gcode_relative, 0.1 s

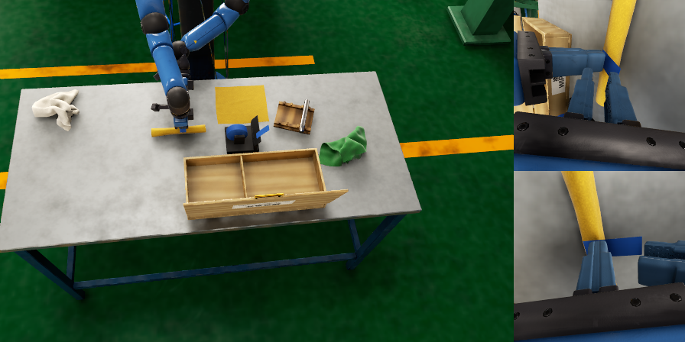R 559 -131 904, -17 1 -99, -98 7 17, 0. L 510 -122 931, 79 -6 -61, -60 5 -80, 18. Base. Camera 1533 -129 2312, -46 15 -88, 18 98 8

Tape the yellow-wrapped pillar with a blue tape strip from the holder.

T1 G91 G1 X-1.6 Y0.4 Z-1.7
